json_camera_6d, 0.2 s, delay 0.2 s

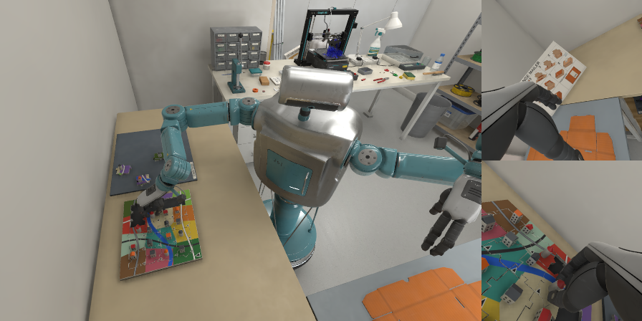R -321 193 867, -10 74 67, -95 13 -28, 8, tips 15 31 124, 16 64 126, 7 45 64. L 431 151 536, -5 73 68, 59 -53 62, 96, tips 15 12 123, 21 -106 124, 4 -106 125. Base. Camera 1578, 5 -73 -68
{"right": {"position": [-0.321, 0.193, 0.867], "rotation": [0.289, 0.662, -0.691, -0.952, 0.125, -0.278], "gripper": 0.008, "thumb": [0.015, 0.031, 0.124], "index": [0.016, 0.064, 0.126], "middle": [0.007, 0.045, 0.064]}, "left": {"position": [0.431, 0.151, 0.536], "rotation": [-0.809, -0.428, 0.402, 0.585, -0.527, 0.616], "gripper": 0.096, "thumb": [0.015, 0.012, 0.123], "index": [0.021, -0.106, 0.124], "middle": [0.004, -0.106, 0.125]}, "base": [0.000, 0.000, 0.000]}

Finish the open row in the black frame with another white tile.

{"right": {"position": [-0.318, 0.152, 0.841], "rotation": [0.396, 0.639, -0.660, -0.913, 0.197, -0.357], "gripper": 0.013, "thumb": [0.015, 0.027, 0.124], "index": [0.015, 0.066, 0.126], "middle": [0.006, 0.044, 0.072]}, "left": {"position": [0.431, 0.151, 0.536], "rotation": [-0.809, -0.428, 0.402, 0.585, -0.527, 0.617], "gripper": 0.096, "thumb": [0.015, 0.012, 0.123], "index": [0.021, -0.106, 0.124], "middle": [0.004, -0.106, 0.125]}, "base": [0.000, 0.000, 0.000]}
